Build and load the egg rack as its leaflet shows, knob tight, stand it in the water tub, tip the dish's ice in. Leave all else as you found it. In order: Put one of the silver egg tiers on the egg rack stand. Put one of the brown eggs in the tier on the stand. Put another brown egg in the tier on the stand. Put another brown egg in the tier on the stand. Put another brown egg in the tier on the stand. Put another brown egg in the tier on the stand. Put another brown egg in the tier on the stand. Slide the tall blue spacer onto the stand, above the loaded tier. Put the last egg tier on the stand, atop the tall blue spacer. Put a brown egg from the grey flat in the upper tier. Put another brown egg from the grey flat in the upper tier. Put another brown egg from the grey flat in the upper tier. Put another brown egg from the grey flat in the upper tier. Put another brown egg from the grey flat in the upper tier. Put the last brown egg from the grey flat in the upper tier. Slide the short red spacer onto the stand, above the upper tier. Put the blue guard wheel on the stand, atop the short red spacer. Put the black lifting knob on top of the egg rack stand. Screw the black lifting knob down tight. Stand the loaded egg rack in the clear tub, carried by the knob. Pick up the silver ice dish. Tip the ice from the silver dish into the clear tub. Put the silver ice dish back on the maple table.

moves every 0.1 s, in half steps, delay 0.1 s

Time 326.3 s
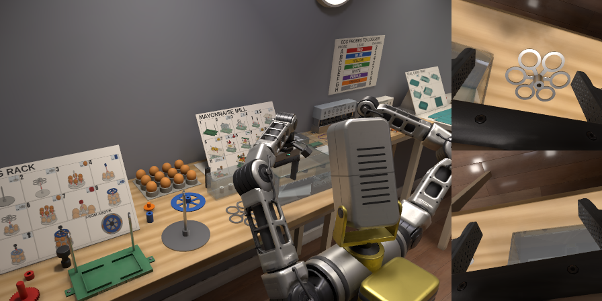C524 R618640526500600500418500442110e673609486 L545646503500600500418500443110e516606439

hold
R500498500 L500498500
R500490500e500490500 L500490500e500490500
R500478500e500478500 L500478500e500478500
R500468500e500468500 L500468500e500468500
R500462500e500462500 L500462500e500462500
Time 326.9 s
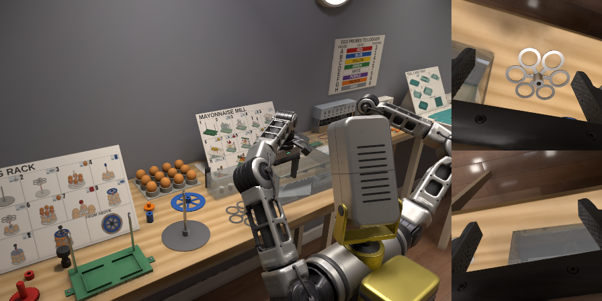C524 R618637526500600500418500442110e673605486 L545643503500600500418500443110e516602439

R500454500e498456500 L500454500e502458500
R500448500e496454499 L500448500e504458501
R500454500e498458500 L500454500e502458500
R500460500e500460500 L500460500e500460500
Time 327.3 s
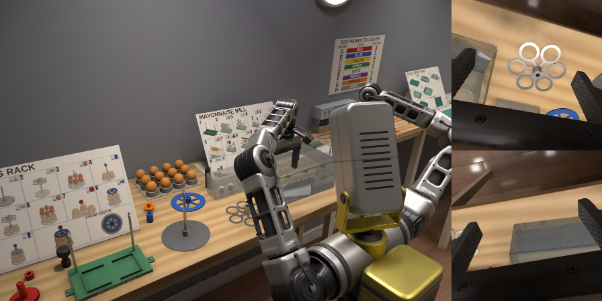C524 R618626526500600500418500442110e673595486 L545633503500600500418500443110e517593439

R500462500e500460500 L500460500e500460500
R500460500e500460500 L500458500e500460500
R500460500e500460500 L500462500e500460500
R500460500e500460500 L500462500e500460500
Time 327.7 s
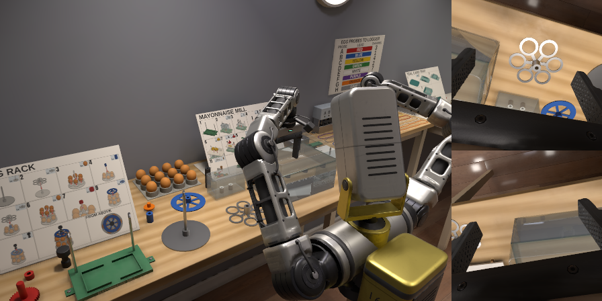C524 R618618526500600500418500442110e673586486 L545624503500600500418500443110e517584439

R500462500e500460500 L500460500e500460500
R500460500e500460500 L500458500e500460500
R500460500e500460500 L500462500e500460500
R500460500e500460500 L500462500e500460500
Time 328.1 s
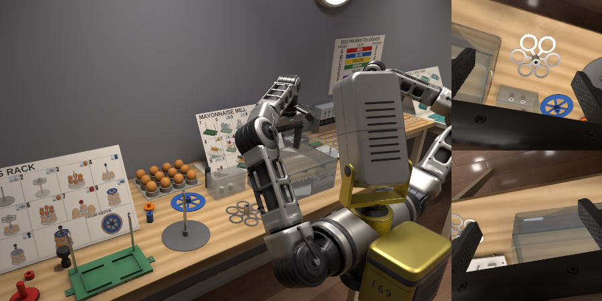C524 R618609526500600500418500442110e673577486 L545615503500600500418500443110e517575439

R500462500e502462500 L500462500e498460500
R500462500e502460500 L500460500e498460500
R500460500e500458500 L500458500e500460500
R500460500e500460500 L500460500e500460500
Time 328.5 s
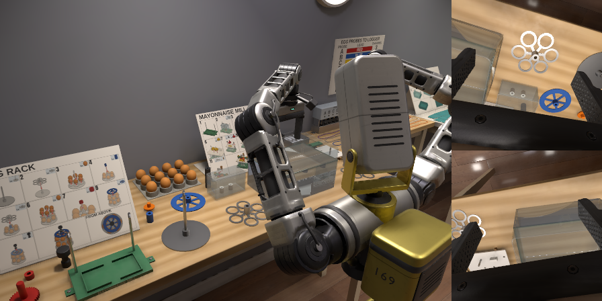C524 R618600526500600500418500442110e673568486 L546606503500600500418500443110e516567439

R500460500e500460500 L500462500e500460500
R500460500e500460500 L500460500e500460500
R500462500e500460500 L500460500e500460500
R500462500e502462500 L500462500e500460500
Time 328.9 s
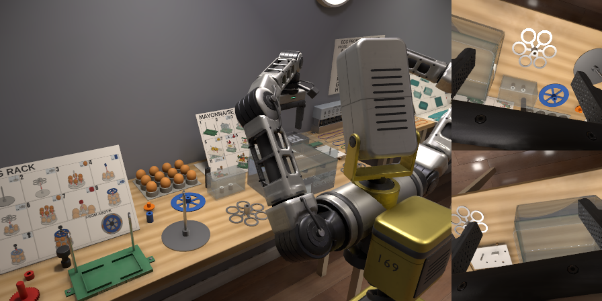C524 R618591526500600500418500442110e673560486 L545597503500600500418500443110e516558439

R500466500e502464502 L500468500e498460500
R500476500e504468503 L500476500e494464499
R500486500e504480501 L500486500e496480499
hold
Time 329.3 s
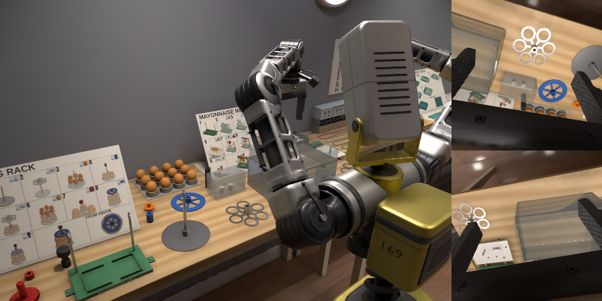C524 R618585526500600500418500442110e674553486 L546591503500600500418500443110e516551439

hold
hold
hold
R500500500
E505500
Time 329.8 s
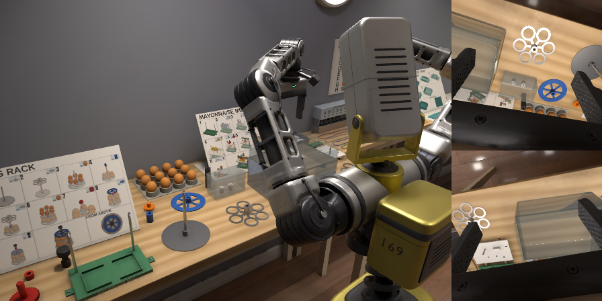C524 R618585526500600500418500442110e674553486 L546591503500600500418500443110e516551439

E524500
E554501
E588502
E616502
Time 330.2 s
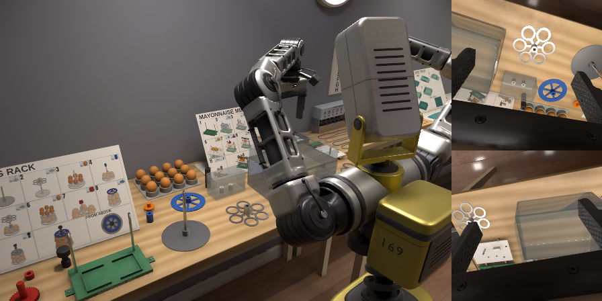C524 R618585526500600500418500442110e674553486 L546591503500600500418500443110e516551439

E632502
E635502
E624502
E599502
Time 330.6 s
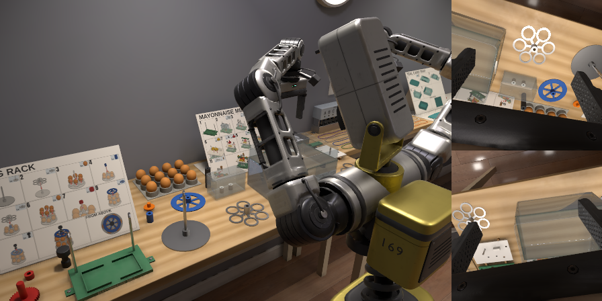C524 R618585526500600500418500442110e674553486 L546591503500600500418500443110e516551439

E564501
hold
hold
hold
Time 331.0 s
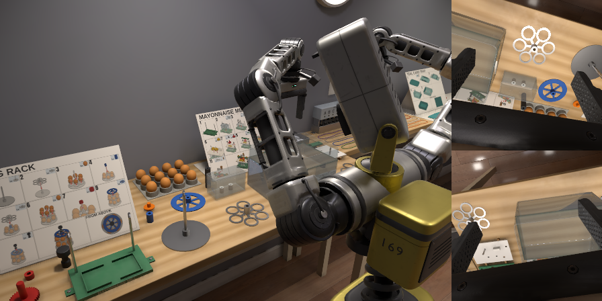C524 R618585526500600500418500442110e674553486 L546591503500600500418500443110e516551439

hold
hold
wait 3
R503500503500506500500
R509500507503512501500
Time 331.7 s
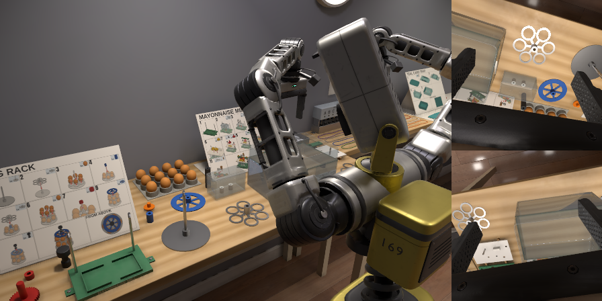C524 R618585526500600500417500444110e674553486 L546591503500600500418500443110e516551439

R518498512503520503500
R526500515504526505500
R531500517506534504500
R536502522507540506500
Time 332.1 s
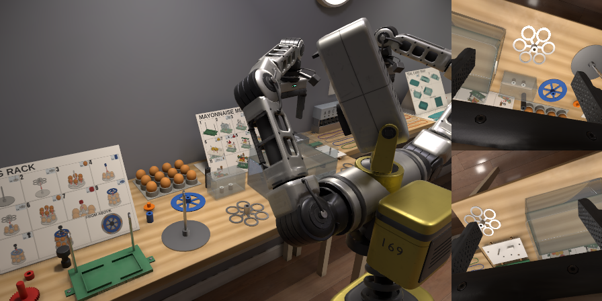C524 R623585529498600504408499461110e677555484 L546591503500600500418500443110e516551439

R541504524508546508500
R548506525506554508500
R553508527507560510500e530530489
R557512530507564510500e531536491
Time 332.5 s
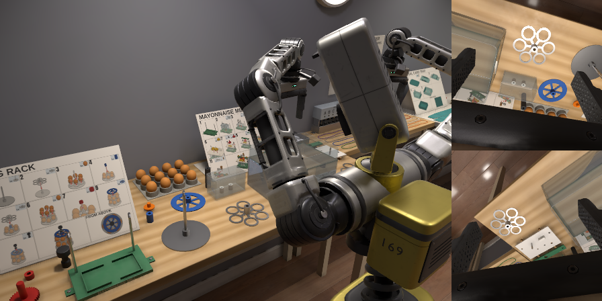C524 R634586534494599511400494500110e683561481 L546591503500600500418500443110e516551439

R559518531504566514500e531538491
R559522531503570516500e529540492
R559526531503574516500e528542494
R557532532500576515500e527548497
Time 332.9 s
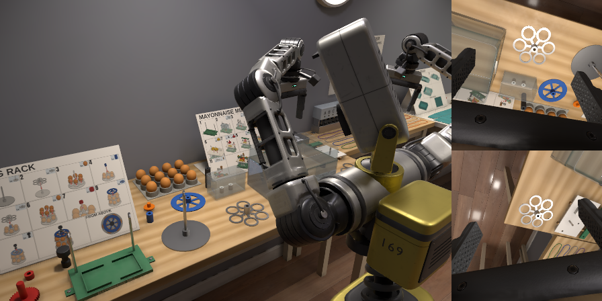C524 R647591541489598517415482550110e690570480 L546591503500600500418500443110e516551439

R554538533499578518500e522548501
R550542535499580518500e520550502
R544544536497580519500e517550508
R536548537497578519500e512550512
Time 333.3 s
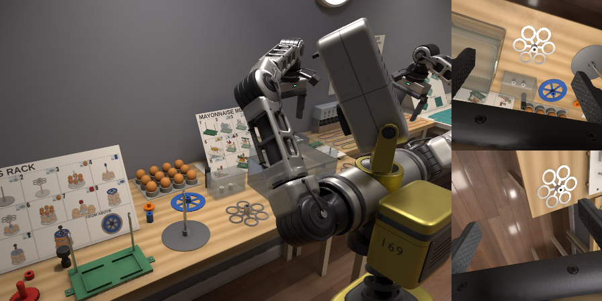C524 R658600549488597523462474589110e694581480 L546591503500600500418500443110e516551439

R527550538497576519500e507550517
R521548539496576517500e503552523
R512544538496576517500e500548524
R505542541498572516500e494538527
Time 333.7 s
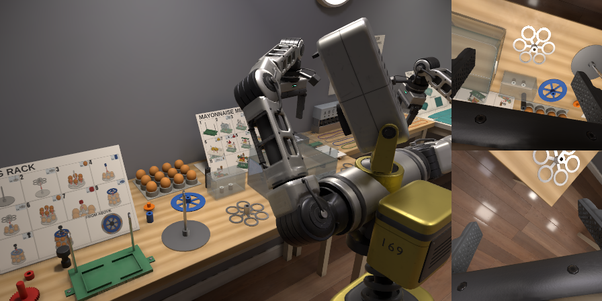C524 R662610557489596527520475595110e695592485 L546591503500600500418500443110e516551439

R497538543500570515500e492536527
R492532543500568515500e489534531
R486524543504566514500e488528532
R483518542506564513500e484518533
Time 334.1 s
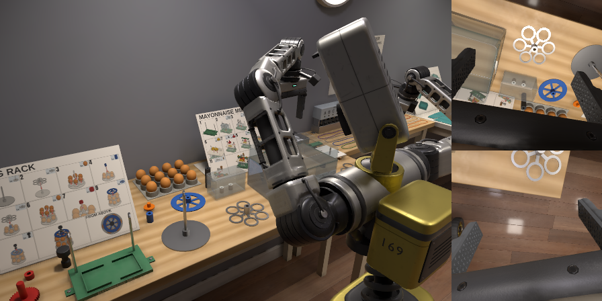C524 R661618567494594533567480571110e693599492 L546591503500600500418500443110e516551439

R482512543507560512500e484512533
R481506541509556511500e482508529
R480496539512554512500e481504528
R481490537514550511500e483502527
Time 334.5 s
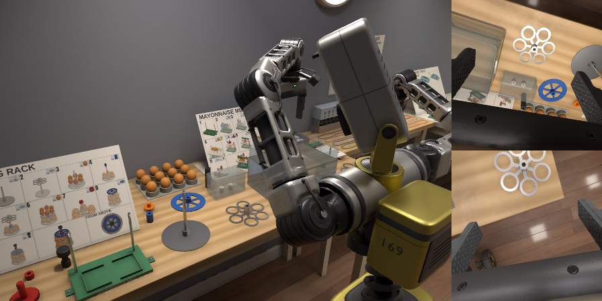C524 R657619576501592540592484535110e689601498 L545591503500600500418500443110e516551439

R482486534515546509500
R483482531515544509500
R484480529516540511500e483496521
R487478525517534510500e485494515
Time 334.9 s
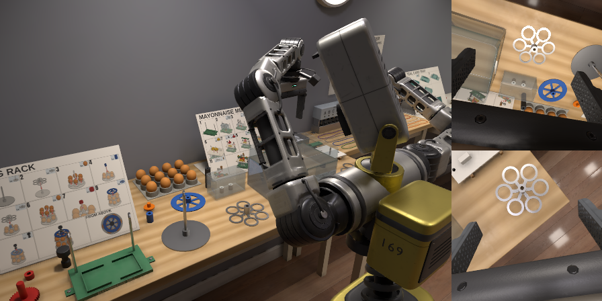C524 R653615583509587549599489501110e684601504 L546591503500600500418500443110e516551439

R490478522517530508500e484494513
R491478519514528507500e489482509 Le500502500
R492478517513524505500
R496474517514524507500
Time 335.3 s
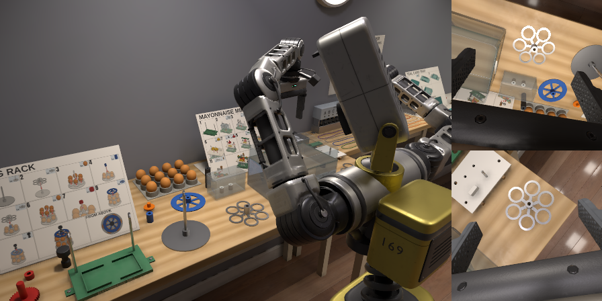C524 R651611587515582555598496479110e682598506 L545591503500600500418500442110e516551439

R497482512511516504500
R497492508507510501500
R497492503505506502500
hold
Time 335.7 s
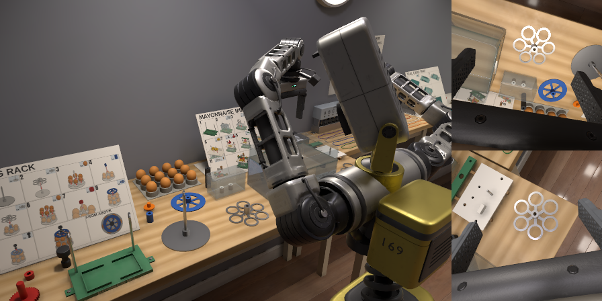C524 R650608589518579559595500470110e681597507 L546591503500600500418500443110e516551439

hold
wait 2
L499500503502500499500
L497502508504500500500
L495504513506502499500
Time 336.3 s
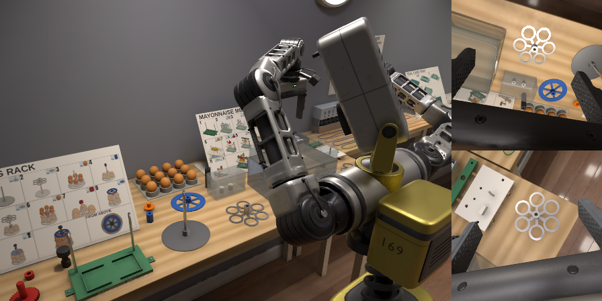C524 R650607589518579559595500470110e681597507 L545591504500600501418501443110e515551439

L493504518511504500500
L491504526517504499500
L489504531520506500500
L485502537523506499500
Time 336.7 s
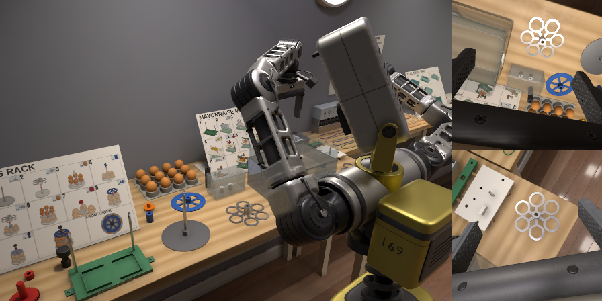C524 R650607589518579559595500470110e681597507 L544592508501599511417506445110e513551438

L486502543528508499500
L486498548530510500500e470512496
L486492552535512500500
L484488555539514499500
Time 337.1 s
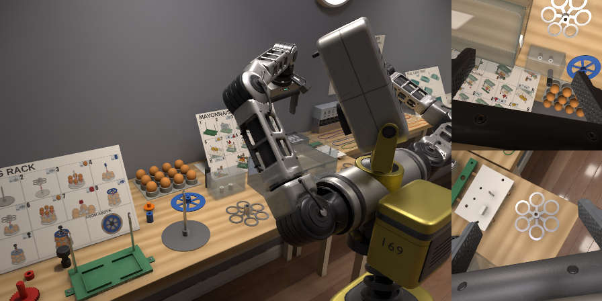C524 R650607589518579559595500470110e681597507 L541592518502595531413518454110e507553437

L485482557541516500500
L487474556545518502500
L491464554549520503500e460520487
L495454550554522503500
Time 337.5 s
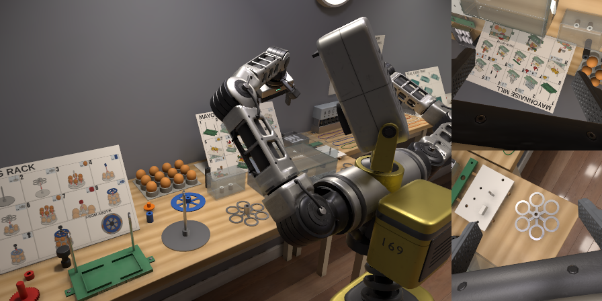C524 R650607589518579559595500470110e681597507 L538587530508580559408529473110e499556435

L499446542556526504500
L505436533559528505500
L511428519561530506500
L518420505562532508500
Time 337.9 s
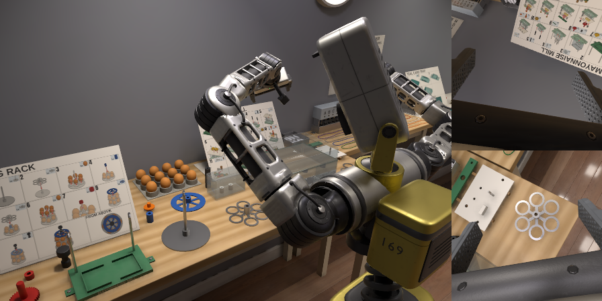C524 R650607589518579559595500470110e681597507 L538574539520549585405531505110e490560430

L521416489566536511500
L527410473571538517500
L534408459576536524500
L540414452576534535500
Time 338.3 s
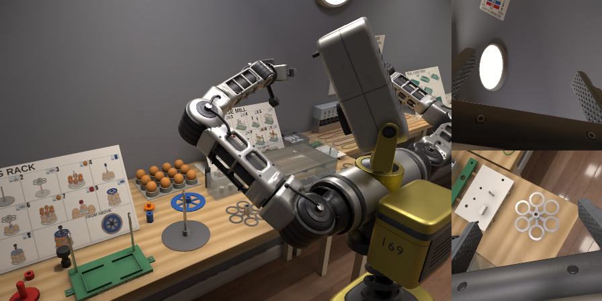C524 R650607589518579559595500470110e681597507 L543555535542506591409507541110e482567425

L540430452573530543500
L541446454571526548500
L544466455568522551500e496514506
L547484451565522555500e498514510
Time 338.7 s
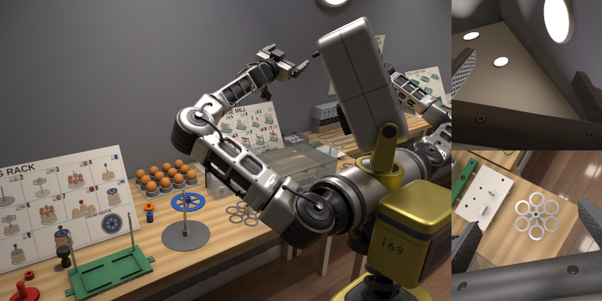C524 R650607589518579559595500470110e681597507 L552541525564478574427452549110e480569424

L547504451560522557500e500510509
L543522453557522560500e500508509
L537540455555522561500e500508509
L530558459551522563500e501506506
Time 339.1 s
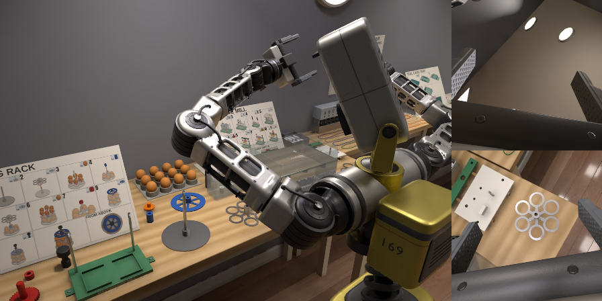C524 R650607589518579559595500470110e681597507 L562543514584482552465410526110e480571426

L520572465545522563500e501506506
L508580473540522563500e501506506
L497586477537520565500e501506506
L485592485532518564500e500506504
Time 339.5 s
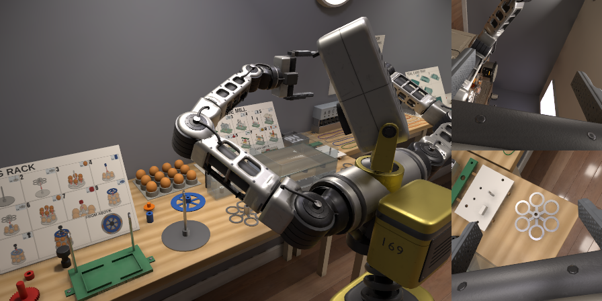C524 R650607589518579559595500470110e681597507 L565560507593511535514401494110e480572427

L471592493527516562500e502504506
L458590499523516562500e502504506
L451586502520514561500e502502506
L443578505517512558500e502500504
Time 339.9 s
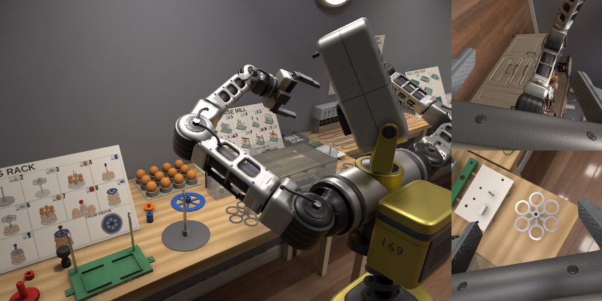C524 R650607589518579559595500470110e681597507 L558579505583547530555421471110e480574428

L437570506513510555500e501506506
L433562507510508552500e501506506
L430554511506506550500e502502504
L432546510505504546500e502502504
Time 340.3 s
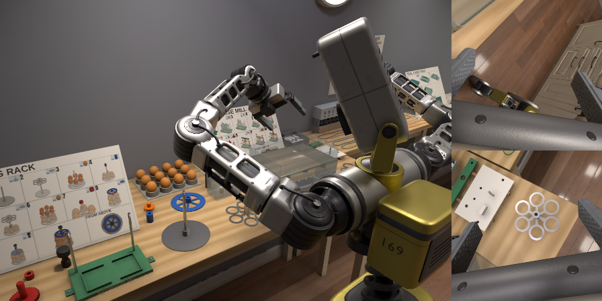C524 R650607589518579559595500470110e681597507 L544594507560574530579453460110e480575429

L433538507503502542500e502502504
L437530506501500539500e501502502
L441522504502500534500e501500502
L447516503500500530500e501500502
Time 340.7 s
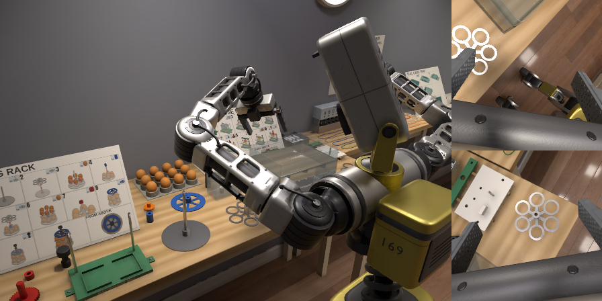C524 R650607589518579559595500470110e681597507 L530602508535588531589479458110e480575430

L453512503500500526500e501502502
L464510503500500520500e501502502
L470508502500498515500e501500502
L477504501499498513500e501500502
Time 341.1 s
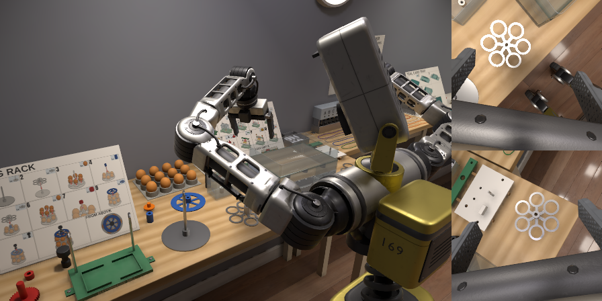C524 R650607589518579559595500470110e681597507 L520605509519593531591495458110e480576430

L485502500
L494502501499500503500
hold
hold
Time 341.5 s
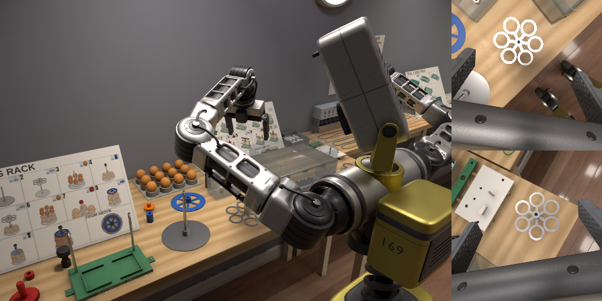C524 R650607589518579559595500470110e681597507 L517605509514594531591500459110e480576430

hold
R502538506502500499500
R505578511504500498500
R506600513506498498500
